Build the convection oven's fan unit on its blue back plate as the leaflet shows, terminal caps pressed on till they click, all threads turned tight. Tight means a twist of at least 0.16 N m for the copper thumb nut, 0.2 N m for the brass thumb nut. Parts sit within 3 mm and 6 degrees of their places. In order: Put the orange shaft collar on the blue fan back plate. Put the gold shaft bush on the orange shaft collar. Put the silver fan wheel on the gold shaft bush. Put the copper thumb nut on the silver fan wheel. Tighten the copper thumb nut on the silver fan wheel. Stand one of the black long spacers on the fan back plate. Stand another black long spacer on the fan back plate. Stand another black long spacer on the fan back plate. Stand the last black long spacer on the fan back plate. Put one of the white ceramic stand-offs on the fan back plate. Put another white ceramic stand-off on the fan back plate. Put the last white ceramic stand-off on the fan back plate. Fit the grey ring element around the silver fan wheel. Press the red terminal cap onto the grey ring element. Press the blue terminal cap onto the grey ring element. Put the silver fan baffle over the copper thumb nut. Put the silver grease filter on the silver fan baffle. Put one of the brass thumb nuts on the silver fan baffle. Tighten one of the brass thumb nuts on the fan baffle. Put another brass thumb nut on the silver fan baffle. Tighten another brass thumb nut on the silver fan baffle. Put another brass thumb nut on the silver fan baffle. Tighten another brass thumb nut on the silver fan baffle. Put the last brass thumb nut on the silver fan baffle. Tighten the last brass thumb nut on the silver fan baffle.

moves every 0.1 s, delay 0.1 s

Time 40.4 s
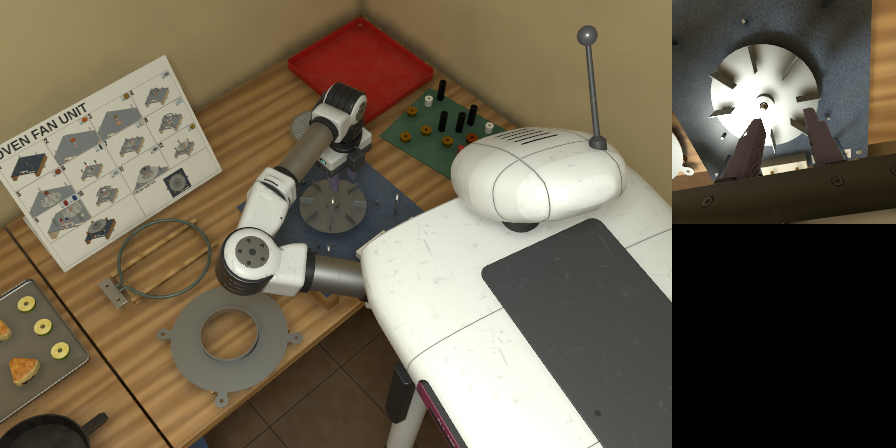C555 R507788481500600500573501568040e465734399

R545494533500489499500e509489553
R546500533500487499500e508504557
R545503533501486500500e512506557
R545507533500486500500e517500554
R545508533500486500500e522495551
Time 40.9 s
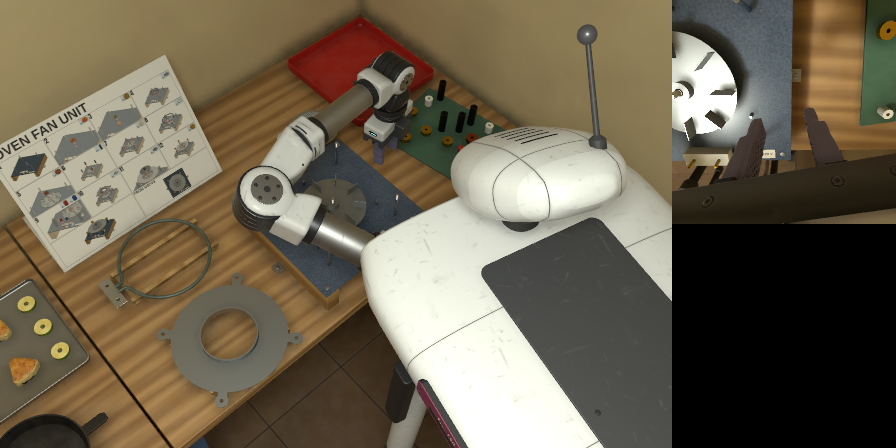C555 R529786498500600500557501582040e470730426

R545510532500486500500e525498550
R544512532501486500500e524512550
R544514532501486499500e525517548
R543515532501486499500e530512545
R543516532500486500500e534506542
